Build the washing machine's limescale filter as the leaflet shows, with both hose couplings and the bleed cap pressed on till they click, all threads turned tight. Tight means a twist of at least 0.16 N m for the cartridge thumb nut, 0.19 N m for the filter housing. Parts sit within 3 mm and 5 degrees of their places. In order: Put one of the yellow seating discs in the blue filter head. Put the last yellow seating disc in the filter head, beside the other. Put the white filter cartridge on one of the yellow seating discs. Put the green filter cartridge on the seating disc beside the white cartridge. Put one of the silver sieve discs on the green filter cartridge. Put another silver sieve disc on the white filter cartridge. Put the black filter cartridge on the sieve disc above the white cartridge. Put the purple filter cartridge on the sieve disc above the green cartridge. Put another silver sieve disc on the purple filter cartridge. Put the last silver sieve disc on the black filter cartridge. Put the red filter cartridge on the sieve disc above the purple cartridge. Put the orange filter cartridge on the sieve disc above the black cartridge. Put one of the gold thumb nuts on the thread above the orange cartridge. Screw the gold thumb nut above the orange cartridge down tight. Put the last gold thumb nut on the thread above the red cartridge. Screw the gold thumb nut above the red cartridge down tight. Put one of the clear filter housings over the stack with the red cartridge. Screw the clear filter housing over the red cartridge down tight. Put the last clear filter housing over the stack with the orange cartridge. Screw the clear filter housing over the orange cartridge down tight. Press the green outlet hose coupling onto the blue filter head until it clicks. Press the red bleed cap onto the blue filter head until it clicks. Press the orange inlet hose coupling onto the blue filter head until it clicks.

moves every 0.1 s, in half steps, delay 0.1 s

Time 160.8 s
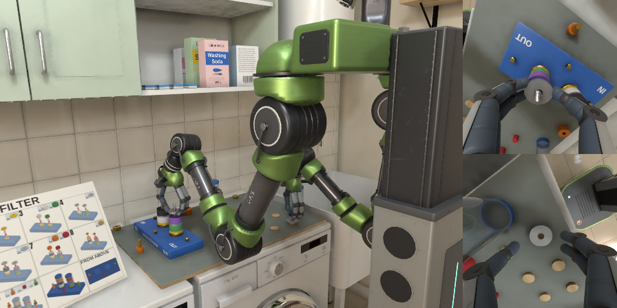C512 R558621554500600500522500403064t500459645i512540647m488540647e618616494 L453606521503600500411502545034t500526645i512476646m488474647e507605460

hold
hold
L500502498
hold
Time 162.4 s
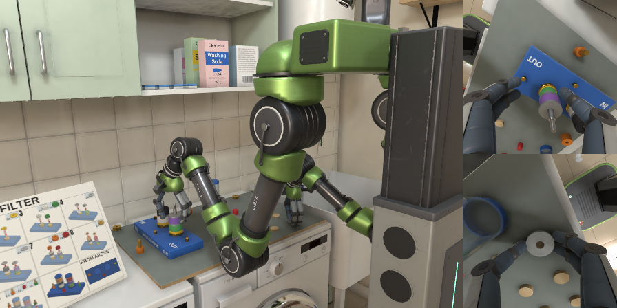C512 R558629554500600500522500403038t500472646i512527647m488528647e622616491 L455608503501600501410501543061t500540645i512462646m488461647e512611449

Rt500501500i500498499m500499500 L512556419498496502500
R502494500t500509497i500492497m500494498 L508536449
R498490500t500518494i500487496m500489497 L505520473
R476478495500498500500t500523492i500482495m500484495
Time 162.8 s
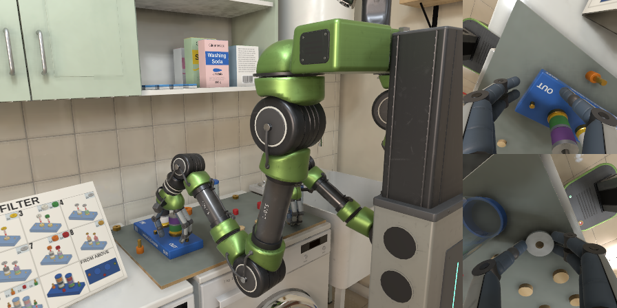C512 R558628553500600500522500403036t500473645i512526647m488526647e622616491 L456615493500600500409500541062t500540645i512461647m488461647e519614439

R447470492500494500500m500484495
R411462487500490500500i500481495
R385456484500488500500i500481494m500484495
R367454482500486500500t500518494i500483495m500486496
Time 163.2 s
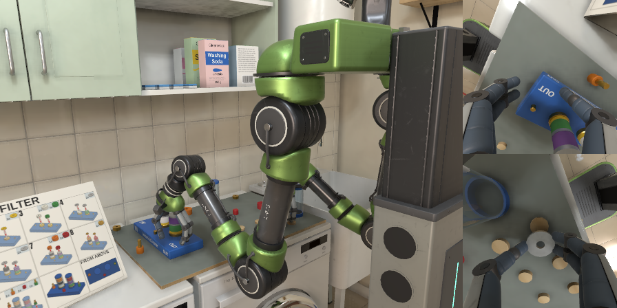C512 R545623552501600501527500404034t500474645i512526647m488525646e613616497 L456615493500600500409500541062t500540645i512461647m488461647e519614439

R361452481500486500500t500514496i500486496m500489497
R357452480500484502500
R357452480500484502500
R357452480500484502500
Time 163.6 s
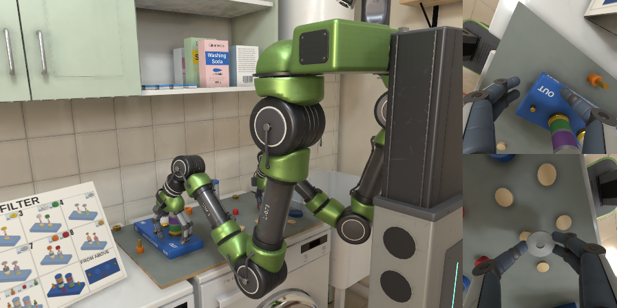C512 R526617550501600500534500406035t500474645i512526647m488526646e595611504 L456615493500600500409500541062t500540645i512461647m488461647e519614439

R357452480500484502500t500515496i500485496m500488497
R359454480500484502500t500517494i500484495m500486496
R359454480500484502500t500519493i500482494m500485495
R359454480500486502500t500521493i500481494m500484495
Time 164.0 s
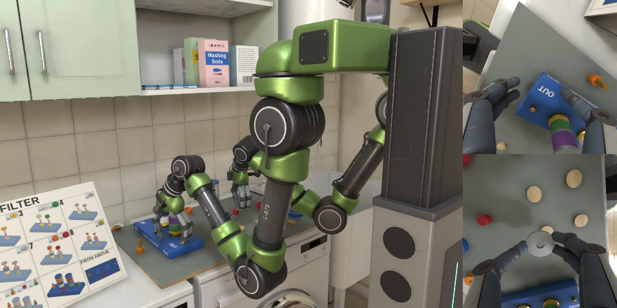C512 R504610548501600500541500409034t500474645i512526647m488525646e577604507 L456615493500600500409500541062t500540645i512461647m488461647e519614439

R359452480500486502500t500520493
R357452480500486502500
R359452480502484502500
R359452480502484502500
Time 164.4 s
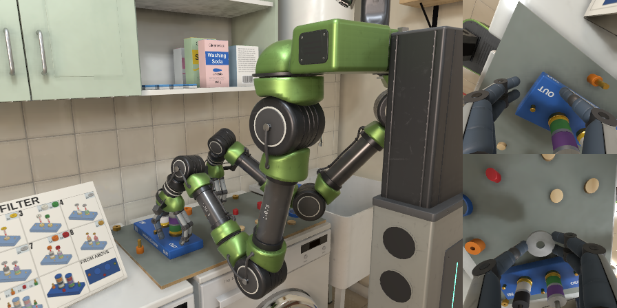C512 R482603545501600500548500412034t500474645i512526647m488525646e561592509 L456615493500600500409500541062t500540645i512461647m488461647e519614439

R359452480502484502500
R359452480500484502500
R359454480500484502500
R365460482500486502500
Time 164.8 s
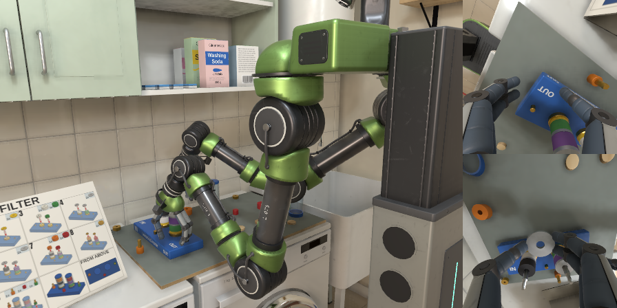C512 R460596543501600500555500417034t500474645i512526647m488525646e546575509 L456615493500600500409500541062t500540645i512461647m488461647e519614439

R373468483500486502500
R401484487
R429498490500492502500
R461504492
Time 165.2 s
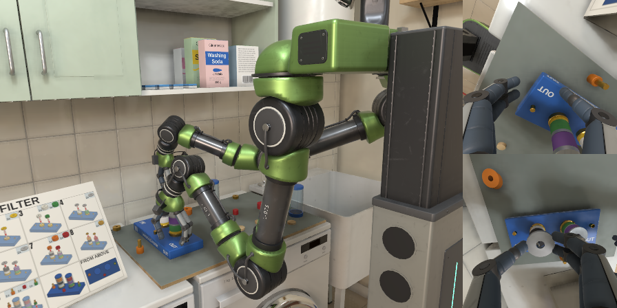C512 R442593541501600500560499420034t500474645i512526647m488525646e535555509 L456615493500600500409501541062t500540645i512461647m488461647e519614439

hold
hold
Rt500514496i500486496m500489497
R504498501502500502500
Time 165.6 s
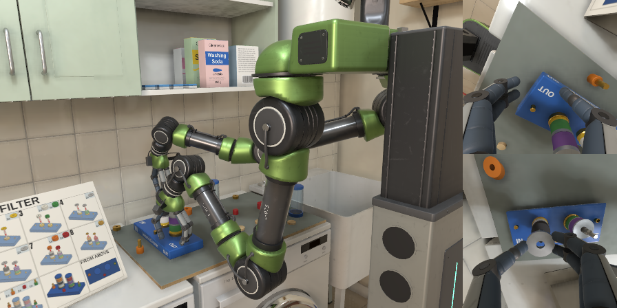C512 R439594540501600500561500421034t500474645i512526647m488525646e534552509 L456615493500600500409501541062t500540645i512461647m488461647e519614439

hold
Rt500514496
hold
hold
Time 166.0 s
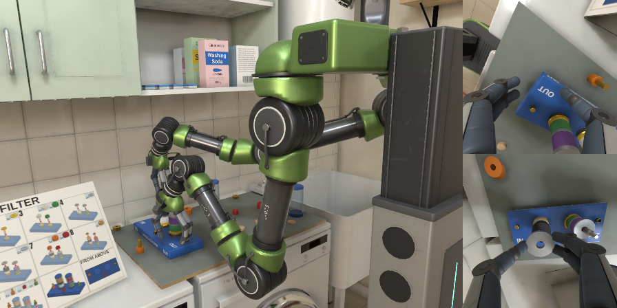C512 R439594540500600501561501421035t500474645i512526647m488525646e534552509 L456615493500600500409501541062t500540645i512461647m488461647e519614439

hold
hold
R504498501 L504498501
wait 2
R504504499498500500500
R505512495496500497500
R503524494
R503534496
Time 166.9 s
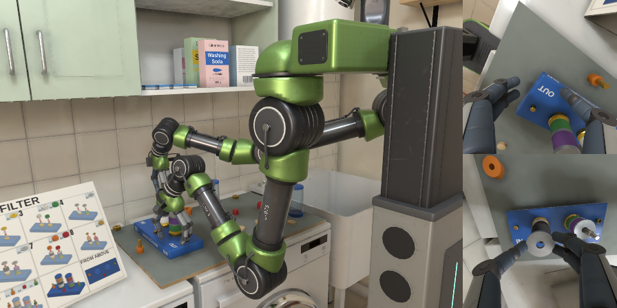C512 R439596540501600500561499421035t500474645i512526647m488525646e534552509 L456615493500600500409501541062t500540645i512461647m488461647e519614439

R502550498
R504560499
R506556499
R504542499
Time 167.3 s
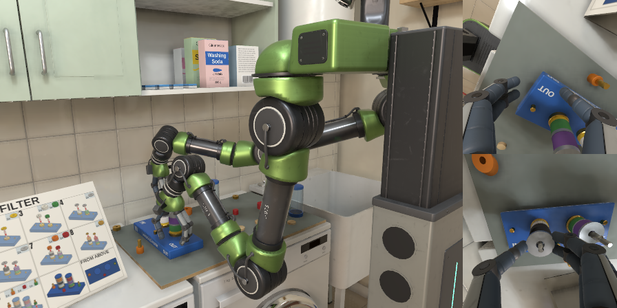C512 R439604540502600499561498421035t500474645i512526647m488525646e534553509 L456615493500600500409501541062t500540645i512461647m488461647e519614439

R504526499
hold
hold
hold
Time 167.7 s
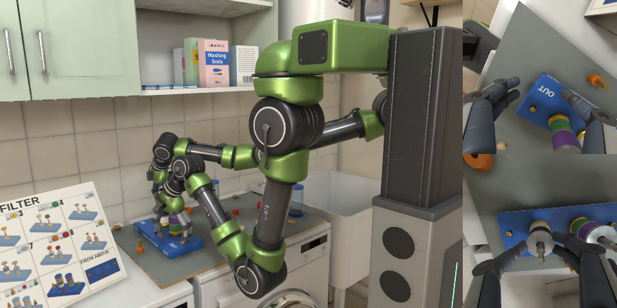C512 R439607540501600499561498421036t500473645i512526647m488526646e534553509 L456615493500600500409501541062t500540645i512461647m488461647e519614439

hold
R504496499t500507498i500493498m500494498
Rt500501500i500499500m500499500
R504492499t500499500i500502500m500502500
R506484501t500498500i500503500m500503500
R513462505504500503500t500497500i500504500m500504500
R528440512507502505500t500493500i500507500m500507500
R553438523512506511500
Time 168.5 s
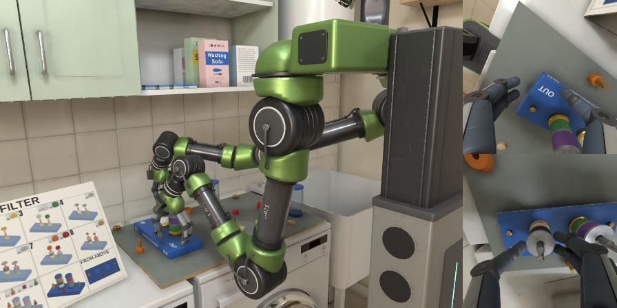C512 R440604540501600500561499421042t500470645i512530647m488529646e536556509 L456615493500600500409501541062t500540645i512461647m488461647e519614439

R579448532520508514500i500504500
R604464541525510517500
R625474549531512520500
R642480554532514523500
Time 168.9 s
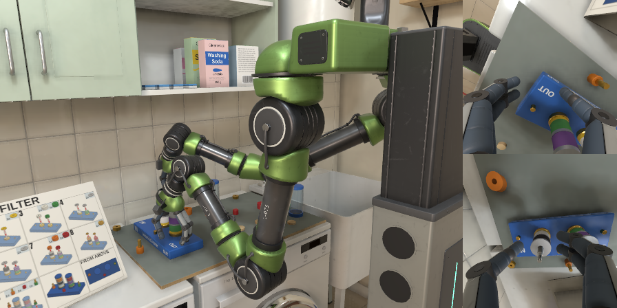C512 R450597545494599510558512419052t500465645i512534647m488534646e546576508 L456615493500600500409501541062t500540645i512461647m488461647e519614439

R652484558534516523500
R656486559533518521500
R656486559531518518500
R656486557528518514500 L509496506
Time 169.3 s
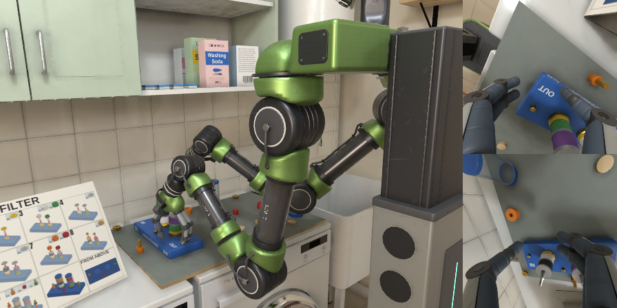C512 R472594554483595528548532419052t500465645i512534647m488534646e563595506 L456615493500600500409501541062t500540645i512461647m488461647e519614439

R657488553524518511500 L526490521
R659488552519518508500 L549482542
R660488548513518505500 L576470568
R660486546507518504500 L595466586
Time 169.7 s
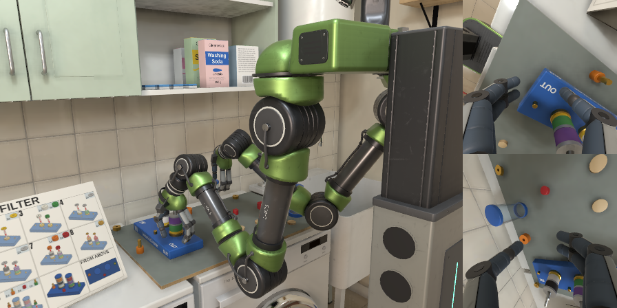C512 R495592562481589541539545420052t500465645i512534647m488534646e579605505 L460614496500600500409501541062t500540645i512461647m488461647e520614441

R659486543502516500500 L609470599502502500500
R657486539496516497500 L616482606
R658486535491516494500 L617496611500502500500
R659486531485518493500 L616506615500502500500
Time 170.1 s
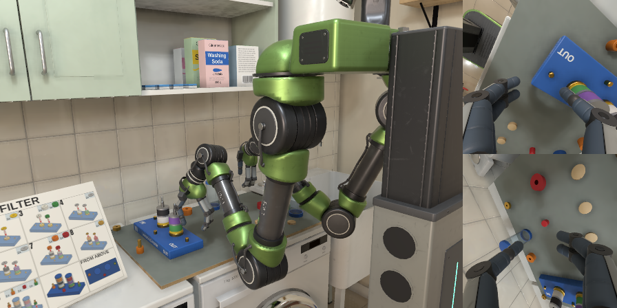C512 R519590569483589543532546417052t500465645i512534647m488534646e591610505 L476610511500600500409500542062t500540645i512461647m488461647e522613449

R660484527479518492500 L611512618
R660486525473518491500 L609514619
R660486523467518490500 L604516622502502498500
R659490521463516489500 L602516624
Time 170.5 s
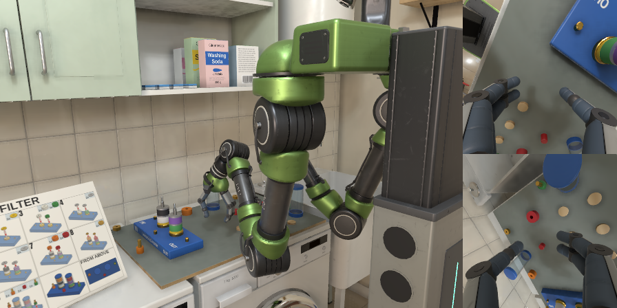C512 R544588573490594534525535410052t500465645i512534647m488534646e597611509 L493612529500600499409500542062t500540645i512461647m488461647e526610458

R659498519462516488500 L597516627
R652518516461516490500 L595516631500502500500
R634552512463514491500 L590516634
R611588507469512494500 L586516635500504500500
